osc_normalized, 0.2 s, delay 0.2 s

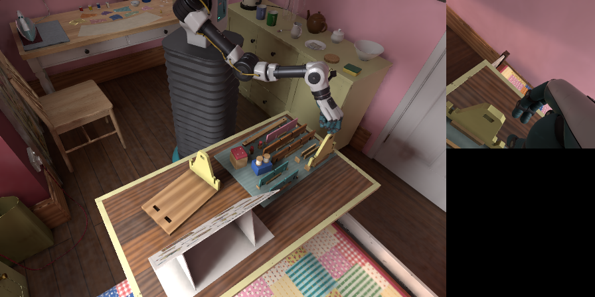R 678 -240 231, -1 1 -100, 94 -33 -1, 23, tips 15 28 124, 23 66 126, 6 66 125, -10 40 66, -22 39 59. Base. Camera 655 -1145 966, -29 61 -74, 89 46 3

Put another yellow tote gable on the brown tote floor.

[0.005, 0.004, 0.003, -0.004, 0.007, -0.008, 0.52, 0.000, 0.000, 0.000, 0.000, 0.000, 0.000, 0.000, 0.000, 0.000, 0.000, 0.000, 0.000, 0.000, 0.000, 0.000, 0.000, 0.000, 0.000]
